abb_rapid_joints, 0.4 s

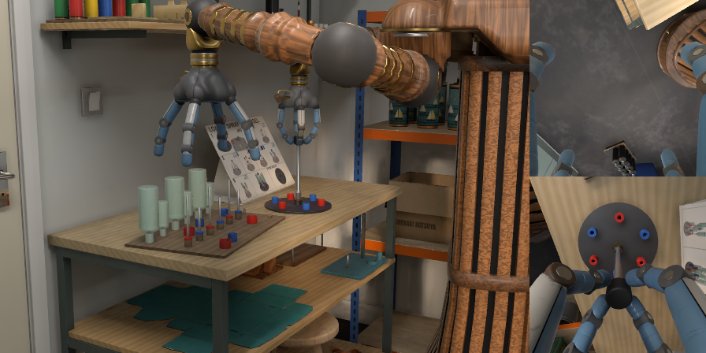R joints 84 104 -91 128 100 -81 113, 497 -421 1052, 0 0 -100, 34 -94 0, 33, tips 0 -25 178, 26 1 179, 0 27 179, -25 0 179. L joints 84 96 -75 123 103 -99 130, 503 446 1135, 0 0 -100, 0 -100 0, 195, tips 0 110 179, 110 0 179, 0 -110 179, -110 0 179. Torso joints 309. Base. Camera -25 1847 1357, 27 -95 -18, -96 -27 0
T_ROB_R: MoveAbsJ [84.0,104.2,-91.0,128.0,100.4,-80.7,113.3], vmax, fine, tool0;
T_ROB_R: g_MoveTo 32.9;
T_ROB_R: Set_thumb [0.0,-25.5,178.1];
T_ROB_R: Set_index [26.4,1.2,179.3];
T_ROB_R: Set_middle [-0.5,27.0,179.1];
T_ROB_R: Set_ring [-25.3,-0.4,179.1];
T_ROB_L: MoveAbsJ [84.2,96.0,-75.0,122.8,103.3,-99.1,130.4], vmax, fine, tool0;
T_ROB_L: g_MoveTo 195.4;
T_ROB_L: Set_thumb [0.0,109.7,178.8];
T_ROB_L: Set_index [109.8,0.0,178.8];
T_ROB_L: Set_middle [0.0,-109.7,178.9];
T_ROB_L: Set_ring [-109.8,0.0,178.8];
Set_torso [309.3];
Set_base [0.0,0.0,0.0];

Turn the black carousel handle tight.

T_ROB_R: MoveAbsJ [84.2,101.0,-89.2,128.1,98.8,-83.8,70.2], vmax, fine, tool0;
T_ROB_R: g_MoveTo 45.0;
T_ROB_R: Set_thumb [0.0,-31.9,178.6];
T_ROB_R: Set_index [32.4,0.2,178.3];
T_ROB_R: Set_middle [0.9,33.3,178.9];
T_ROB_R: Set_ring [-33.8,0.8,178.9];
T_ROB_L: MoveAbsJ [84.2,96.0,-75.1,122.9,103.2,-99.1,130.5], vmax, fine, tool0;
